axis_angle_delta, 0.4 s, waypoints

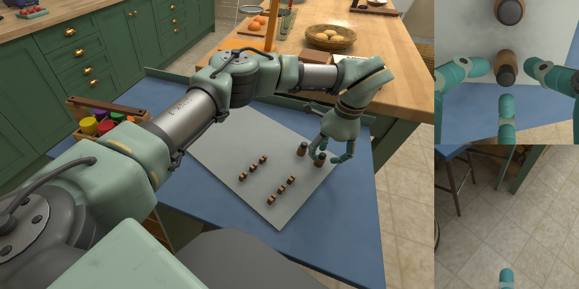R 289 -437 198, 64 52 -56, 54 -83 -15, 142, tips 0 -82 147, 71 41 147, -71 41 147. L 599 55 56, 0 0 -100, 91 41 0, 39, tips 0 27 147, 23 -14 146, -25 -14 146. Base. Head 38 46. Camera 90 47 520, 55 43 -72, 61 -79 0

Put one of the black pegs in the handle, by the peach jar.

right position: 0.0 0.0 0.0; rotation: -0.61 -0.79 0.00 0.1; middle: 0.0 0.0 0.0
left position: -0.1 0.0 -0.2; rotation: -0.33 -0.83 -0.45 0.1; gripper: 2.4; thumb: 0.0 -0.8 -0.2; index: -0.9 0.5 -0.3; middle: 0.9 0.5 -0.2
base: 0.0 0.0 0.0
